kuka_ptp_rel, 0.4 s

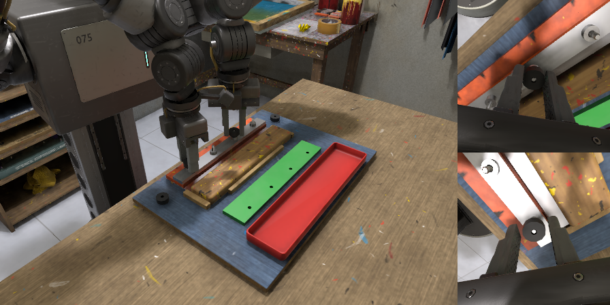R joints 135 -5 -126 115 -37 26 -50, 414 -15 62, 0 0 -100, 97 -22 0, 34. L joints 122 20 -108 131 -65 18 158, 393 133 62, 0 0 -100, 68 74 0, 24. Torso joints 557. Camera 904 -339 507, -60 54 -59, 67 74 -2

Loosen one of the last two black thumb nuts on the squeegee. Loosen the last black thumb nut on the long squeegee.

R: PTP_REL {A1 -2.54, A2 1.75, A3 3.94, A4 -0.15, A5 -5.54, A6 -0.55, A7 47.51}
L: PTP_REL {A1 0.44, A2 -0.07, A3 -0.41, A4 0.07, A5 0.65, A6 0.19, A7 -48.47}
L: GRIP(39.0)
